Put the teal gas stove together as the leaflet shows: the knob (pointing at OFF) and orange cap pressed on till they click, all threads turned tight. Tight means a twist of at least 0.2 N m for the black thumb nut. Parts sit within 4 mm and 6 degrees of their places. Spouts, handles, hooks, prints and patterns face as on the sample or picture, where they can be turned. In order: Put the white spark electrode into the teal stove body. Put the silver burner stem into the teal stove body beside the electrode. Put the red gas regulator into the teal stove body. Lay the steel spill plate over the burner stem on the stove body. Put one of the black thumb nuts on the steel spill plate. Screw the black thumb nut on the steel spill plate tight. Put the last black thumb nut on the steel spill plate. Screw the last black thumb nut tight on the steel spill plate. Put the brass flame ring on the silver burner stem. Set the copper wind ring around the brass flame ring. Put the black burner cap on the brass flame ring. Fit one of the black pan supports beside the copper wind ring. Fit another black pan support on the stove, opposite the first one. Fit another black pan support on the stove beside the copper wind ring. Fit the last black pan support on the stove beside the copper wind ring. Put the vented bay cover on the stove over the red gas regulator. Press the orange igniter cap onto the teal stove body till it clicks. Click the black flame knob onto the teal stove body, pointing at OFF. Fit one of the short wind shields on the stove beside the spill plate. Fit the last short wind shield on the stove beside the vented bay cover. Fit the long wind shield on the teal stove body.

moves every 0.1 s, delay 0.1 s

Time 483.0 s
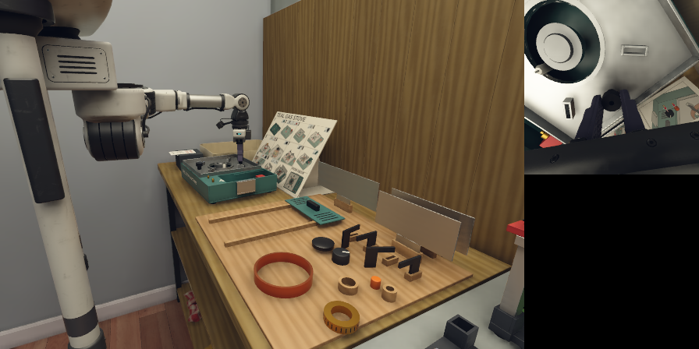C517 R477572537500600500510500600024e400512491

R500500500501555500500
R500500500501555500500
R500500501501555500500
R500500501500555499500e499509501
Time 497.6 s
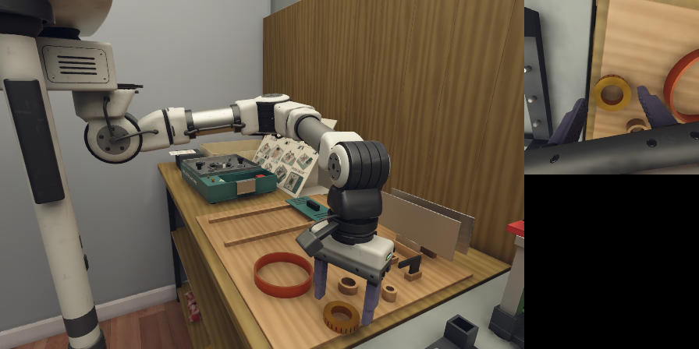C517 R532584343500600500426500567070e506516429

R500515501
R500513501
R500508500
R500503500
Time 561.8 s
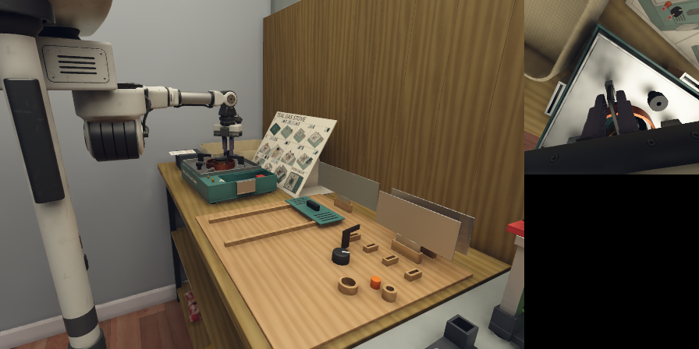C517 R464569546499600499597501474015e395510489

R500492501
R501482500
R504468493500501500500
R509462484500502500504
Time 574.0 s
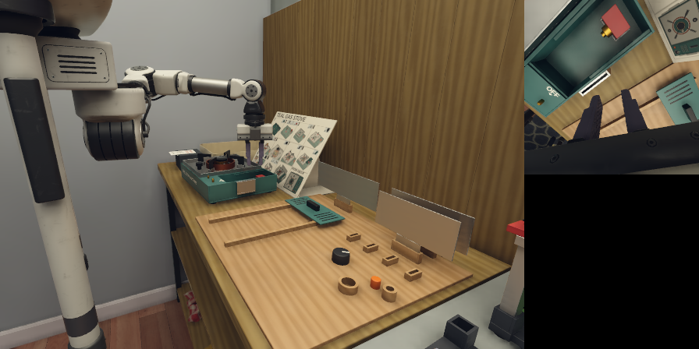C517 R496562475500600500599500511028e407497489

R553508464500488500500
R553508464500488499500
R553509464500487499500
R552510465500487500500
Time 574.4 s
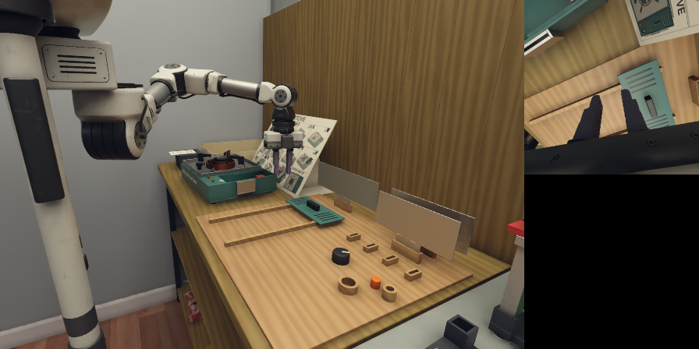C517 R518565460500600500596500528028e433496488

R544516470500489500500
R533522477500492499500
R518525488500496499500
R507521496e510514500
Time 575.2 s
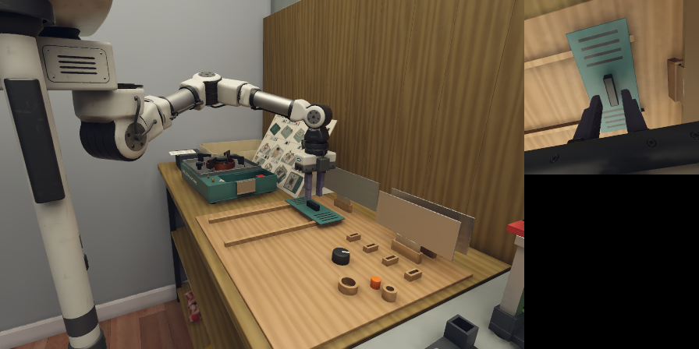C517 R538577447500600500590500543028e456502483

R500505500
R500510499
R500515499
R501517499
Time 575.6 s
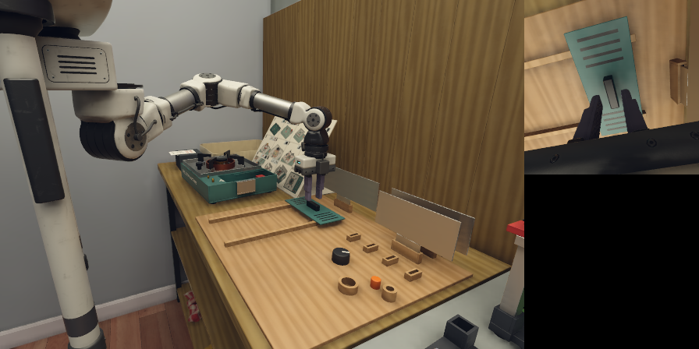C517 R538580446500600500590500543028e457503483

R501516500
R500513500
R500507500
R500503499
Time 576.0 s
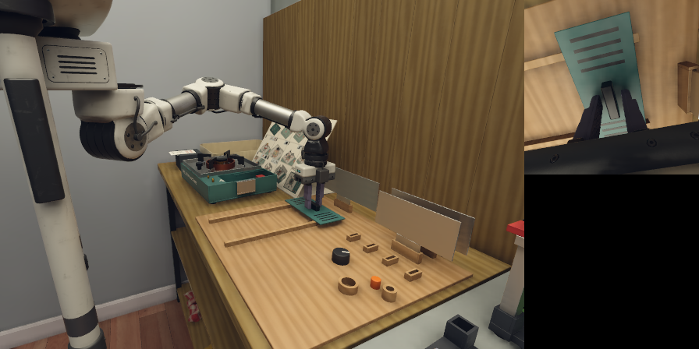C517 R538586446500600500590500543028e458506483

hold
R500500500500500500472
hold
hold
hold
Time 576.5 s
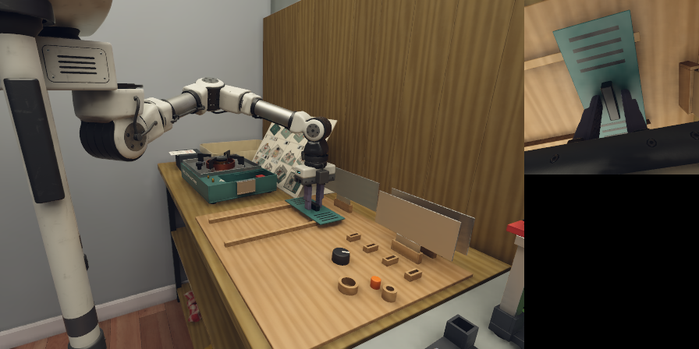C517 R538586446500600500590500543021e458506483

hold
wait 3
R500492500
R498484502500501500500
R490475509500507500500
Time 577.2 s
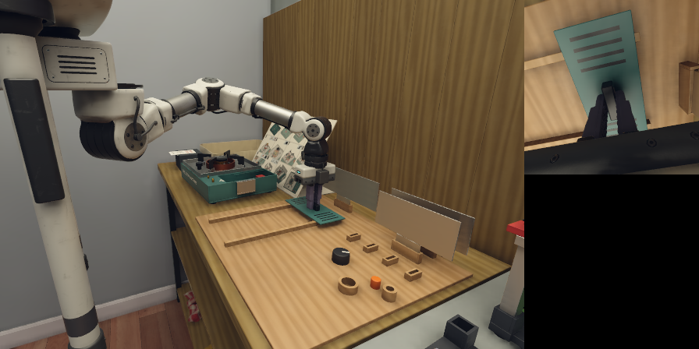C517 R538585446500600500590500543013e458506483

R481473518500516500500
R470477528500525500500
R462483534500531500500
R457487538500534500500
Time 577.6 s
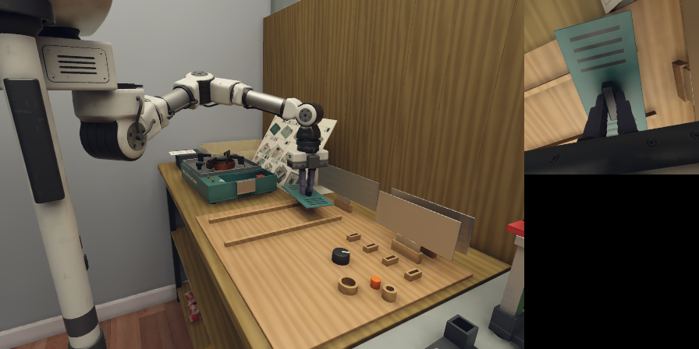C517 R531576453500600500597500524013e448501486

R457487538500535500500e447504511
R458487538500536500500
R458487538500536500500
R458488538500535501500
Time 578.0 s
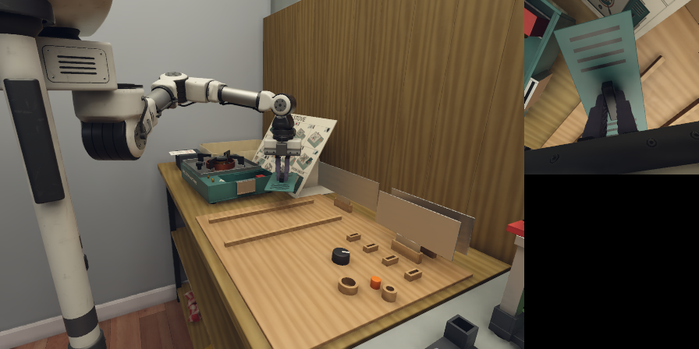C517 R514570468500600499597500476013e426502491

R457488538500535501500
R458488537500535500500
R460490536500534500500
R467499529501528500500
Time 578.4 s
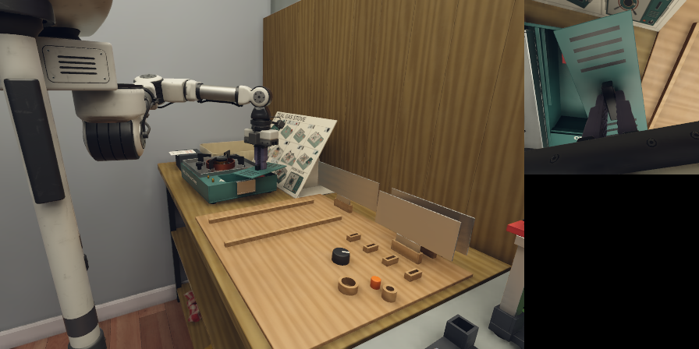C517 R496565484499600499574500433013e406504490

R476511522501520500500
R487518512500511501500
R495518504
R500512500500501500500
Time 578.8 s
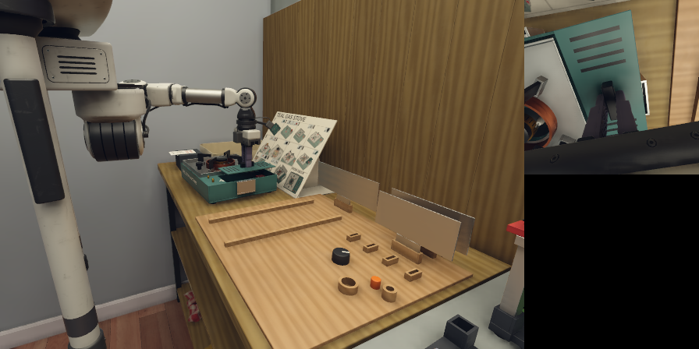C517 R486568493499600499551500414013e396508489

hold
hold
hold
R501502500501500498500
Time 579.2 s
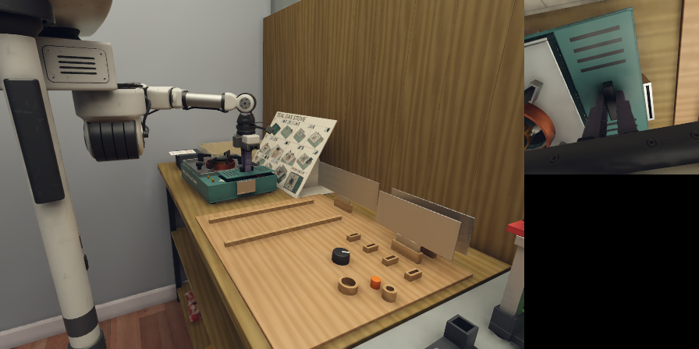C517 R486571493499600499550500413013e396509489

R502505501502500497500
R501506501502500497500
R500506500501500499500
R499504499
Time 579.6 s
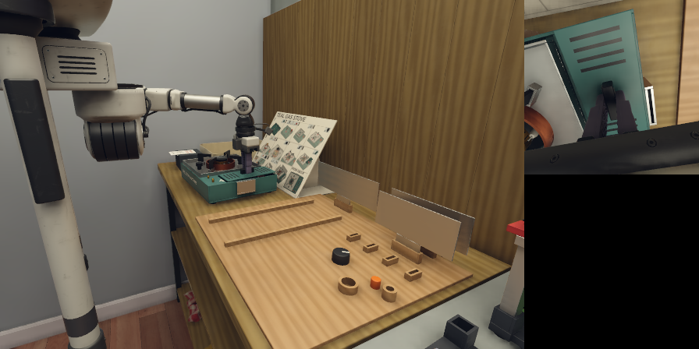C517 R486573493502600501550500413013e395510489

R498502498
R498502498499500502500
R499503500498500503500
hold
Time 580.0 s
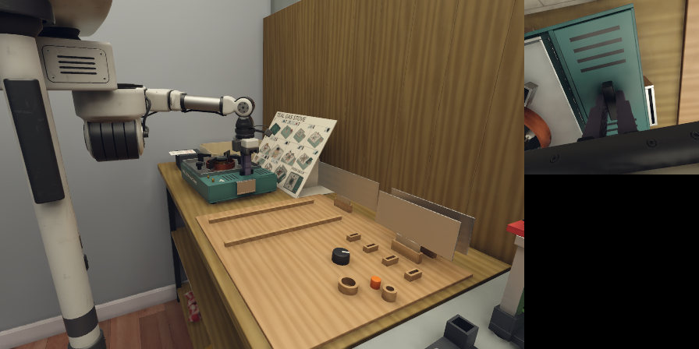C517 R485574493500600501550501413013e395511489

R500501500
hold
hold
R500501500500500500511
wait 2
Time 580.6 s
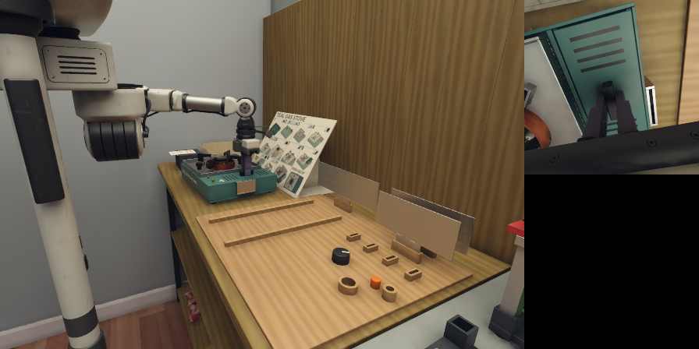C517 R485575493499600500550501413013e396511490

hold
hold
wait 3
R500491500
R501481499
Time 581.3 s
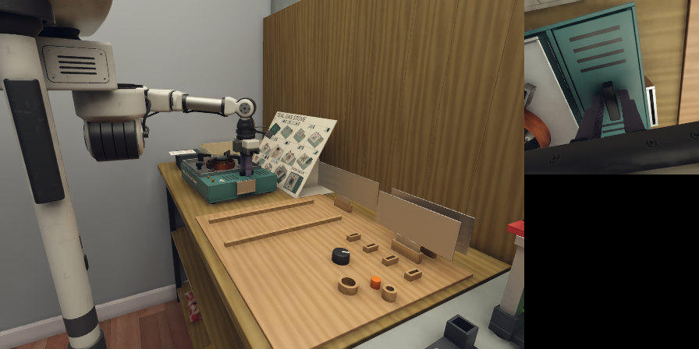C517 R485575493499600500550501413024e396511490

R505470492500502500500e503489499
R510466481500505500508
R519477464500510500500
R526492451500514500500
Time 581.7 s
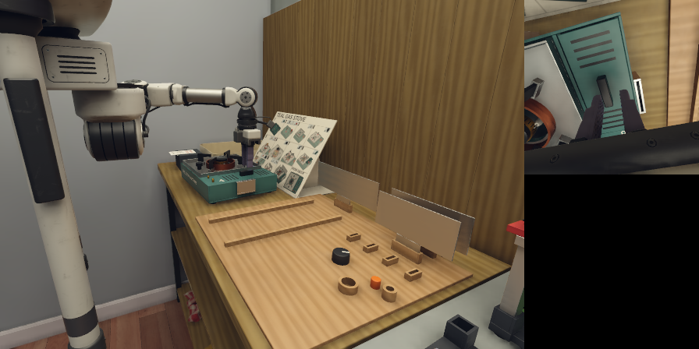C517 R487565489499600500547500412024e397507489

R531503443500515500500
R531505442500515499500
R531505441500516499500
R530505442499516500500
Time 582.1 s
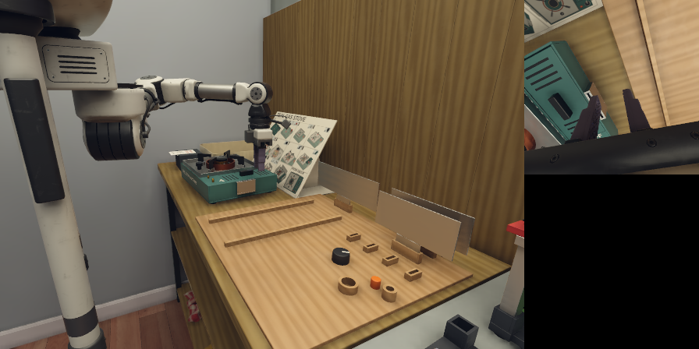C517 R499564468499600501529501404032e412504491

R530505442499516500500
R530506442499516500500
R530505442500516500500
R530505442500515500500e560504486
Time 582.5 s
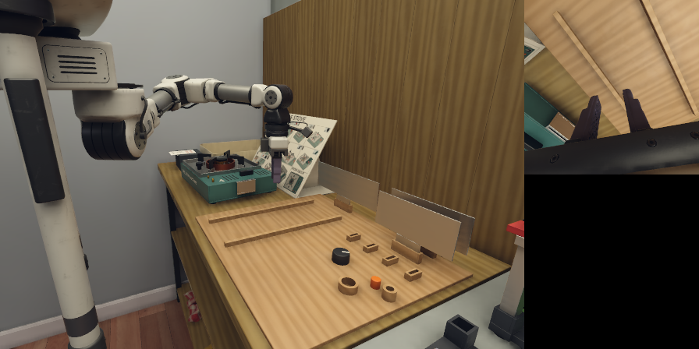C517 R511566444499600500506500400032e434504490

R531505442500515499500
R531506443499515499500
R530506443499516500500
R530506442500516500500
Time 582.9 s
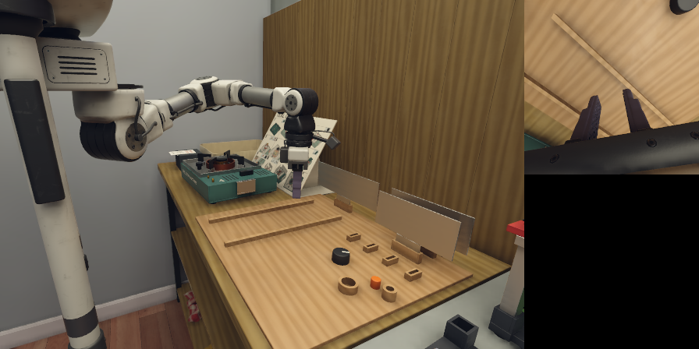C517 R523568421499600501484501401032e458505483

R530505442500516499500
R530505443500516499500
R530505443499515499500
R530506442499515500500
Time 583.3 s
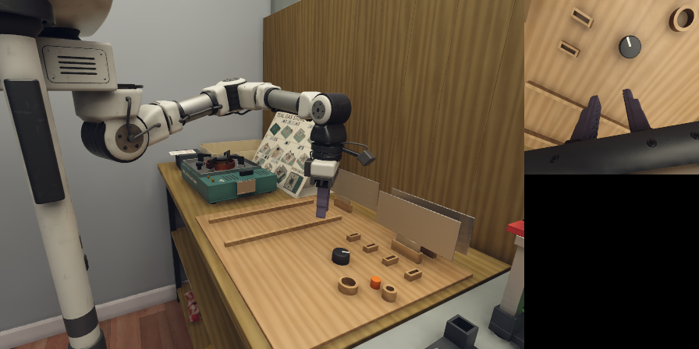C517 R536570397499600501462501407032e481506468

R530506443500515500500
R529507444500515499500
R525514452500513499500
R519521464500510499500
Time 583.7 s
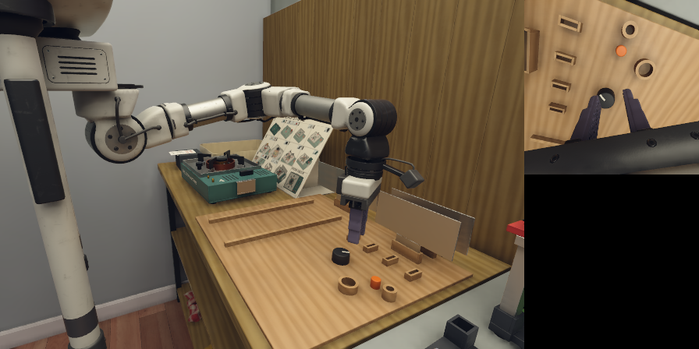C517 R548572374499600501443500418032e497510448

R511524480500506499500
R504521493
R501513500
hold
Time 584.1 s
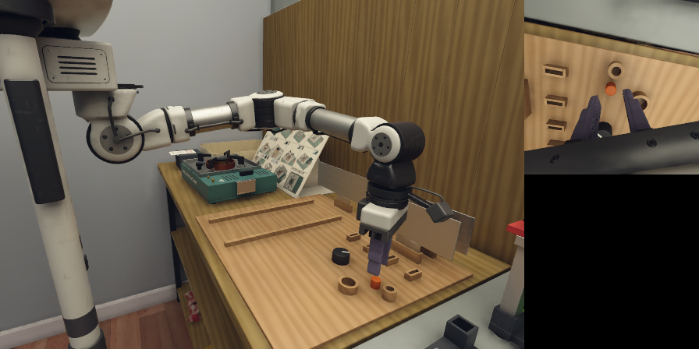C517 R553581363500600501436501424032e503515438

hold
hold
R500507500499500501500
R501514500
R501519500
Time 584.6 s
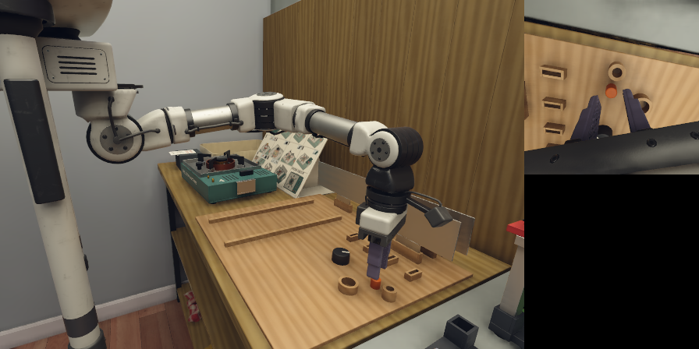C517 R553583364500600500436500423032e503516438

R500517500
R499510500
R500504500
hold
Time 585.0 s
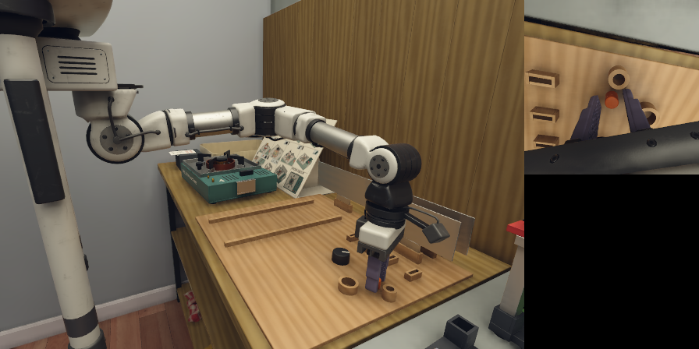C517 R553589364499600500436499423032e503519438

R500500500500500500468
hold
hold
hold
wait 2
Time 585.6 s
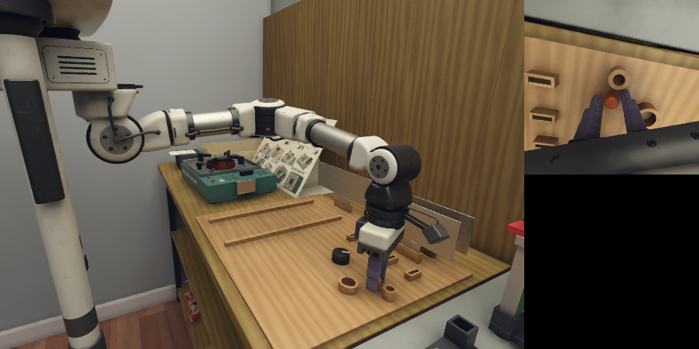C517 R553589364499600500436499423019e503520438

hold
hold
R500492500
R499484502
R491476512
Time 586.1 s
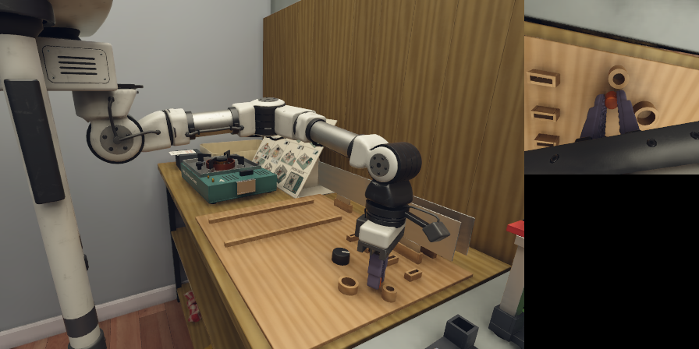C517 R553587364500600500436499423016e503519438

R480475524e485488529
R470480536
R463487543
R460490547
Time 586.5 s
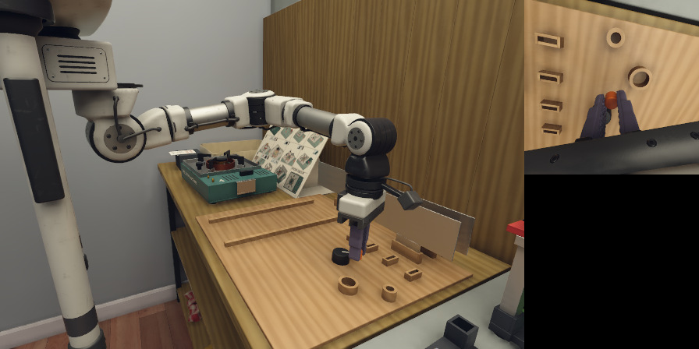C517 R544579374500600500436500423016e498514448

R460491548
R460491548
R460491549500500500500
R459491548
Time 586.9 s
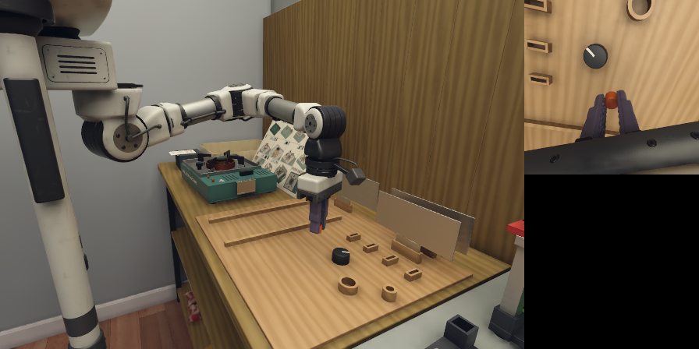C517 R528575394500600500436500423016e482510468

R459491548
R460491548
R460491549e436500530
R460491549e433504526
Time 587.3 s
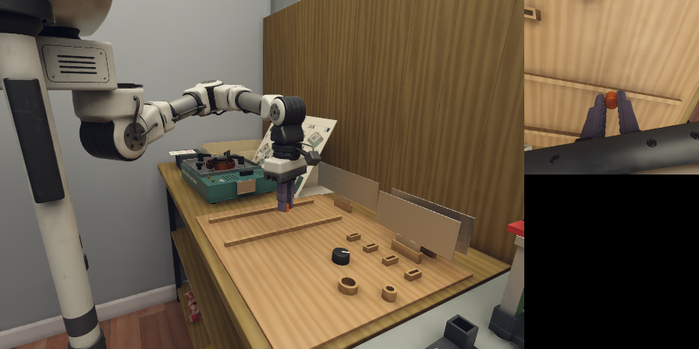C517 R512572413500600500436500423016e459508483

R460491549
R460491548
R460492548
R460492548
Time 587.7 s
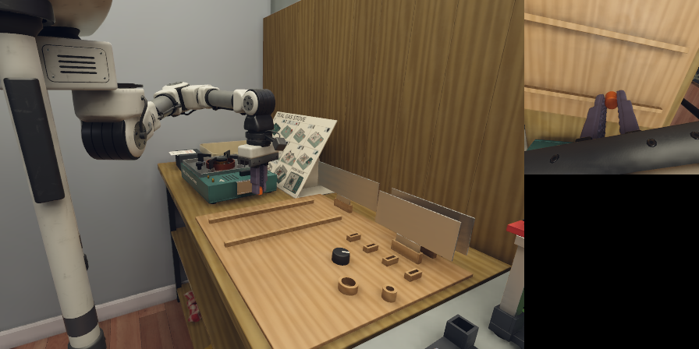C517 R495568433500600500436500424016e431509492

R459492549
R460491549
R460491548501500500500
R460491548
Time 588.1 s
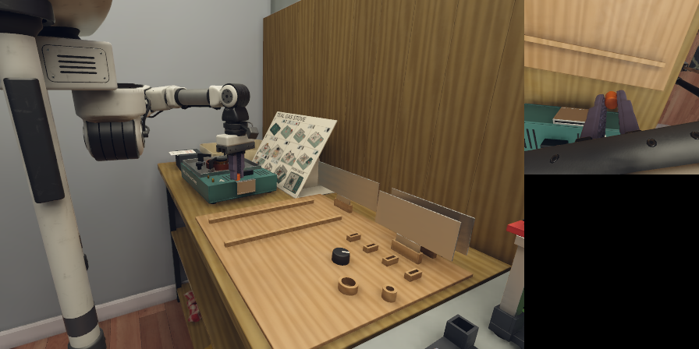C517 R479565453500600499436499424016e400512491

R460492548
R460492549
R461493547
R466502540e463499476
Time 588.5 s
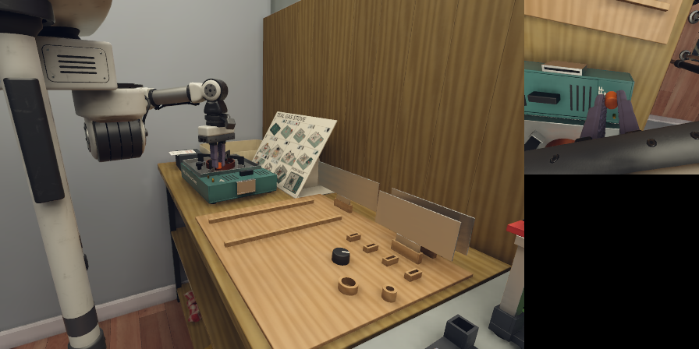C517 R462561472500600500435500424016e375516482

R474513531e474497481
R486519518e487501490
R495519507
R500512501
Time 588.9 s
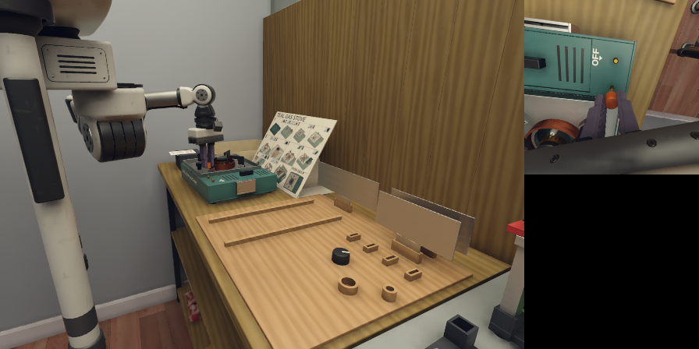C517 R453566483499600499436499424016e364516474

hold
hold
R500500500
R500501500
R500505499
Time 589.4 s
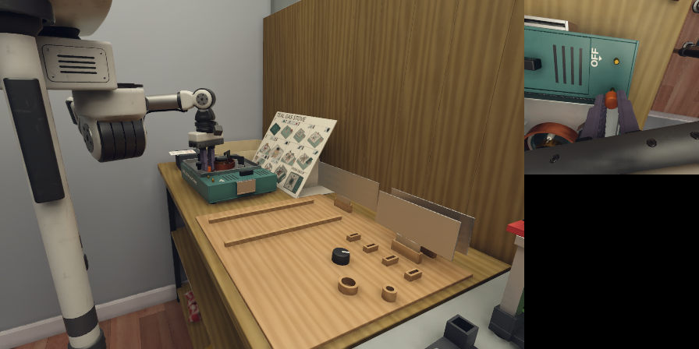C517 R453568483499600500436499424016e364518474

R499509499
R499511499
R500510500
R500506500
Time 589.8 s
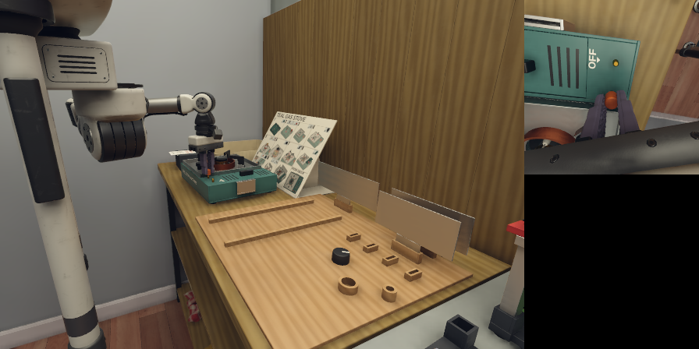C517 R453572483499600500436499424016e363519474

hold
hold
hold
R500504500
R500507500
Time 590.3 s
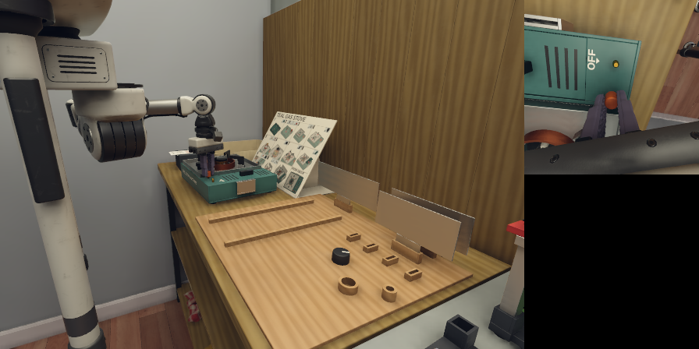C517 R453573483499600500436499424016e363520474

R500508500
R500507500
R500508500
R500511500
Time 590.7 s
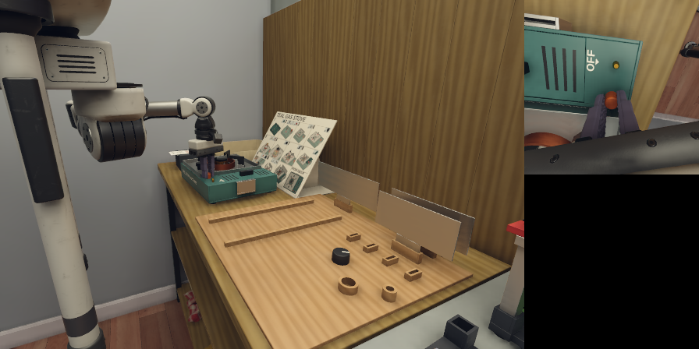C517 R453574483500600500436500424016e363521474

R500513500
R500515500
hold
hold
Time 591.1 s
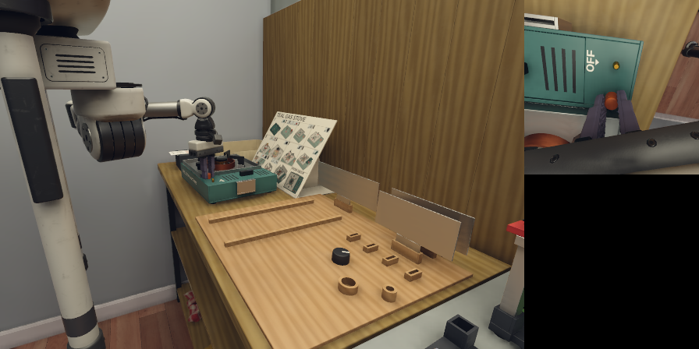C517 R453575483500600500435500424017e363521474

hold
R500508500
R500505500
R500501500
R500498500500500500500
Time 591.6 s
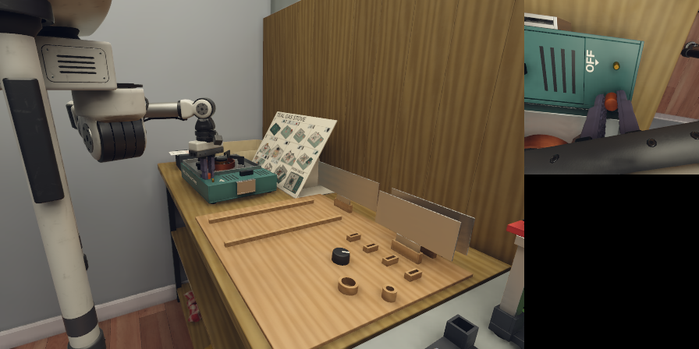C517 R453575483500600500436500424016e363521474

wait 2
R500499500
R500500500500500500510
R500500500500500500508
hold
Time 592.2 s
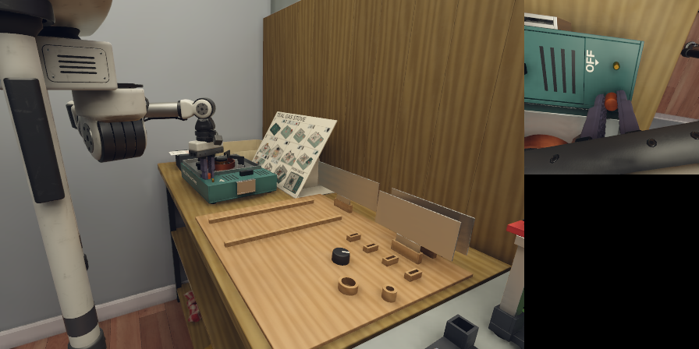C517 R453575483500600500435500424016e363521474

hold
hold
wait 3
R500492500
R501482499
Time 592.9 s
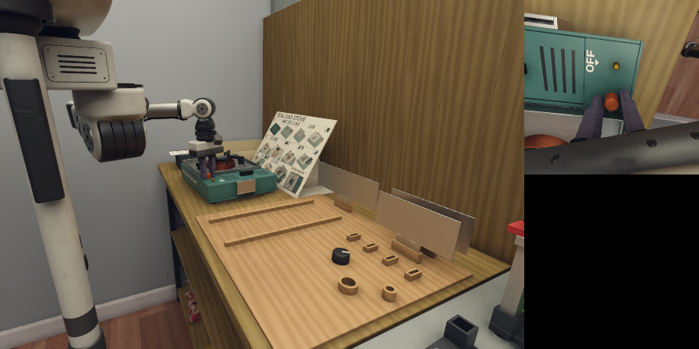C517 R453575483500600500435500424024e363521474

R507471492
R515468483500500500527
R528478470
R538493459
